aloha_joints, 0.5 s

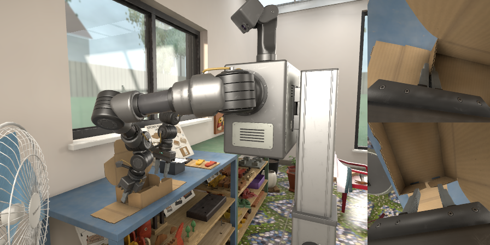R joints 96 9 -125 89 -50 -1 -99, 564 -85 79, 15 9 -98, 99 0 15, 45. L joints 85 16 -122 94 -49 -35 -16, 589 140 25, 49 0 -87, 0 -100 0, 3. Torso joints 774. Base. Camera -151 871 447, 52 -85 -10, -86 -52 -1
[1.484, 0.278, -2.133, 1.638, -0.855, -0.617, -0.276, 0.02, 1.682, 0.152, -2.179, 1.555, -0.870, -0.016, -1.737, 0.41, 0.774, 0.000, 0.000, 0.000]

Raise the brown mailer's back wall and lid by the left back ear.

[1.463, 0.275, -2.143, 1.600, -0.823, -0.604, -0.312, 0.03, 1.684, 0.300, -2.102, 1.691, -0.930, -0.114, -1.220, 0.54, 0.774, 0.000, 0.000, 0.000]
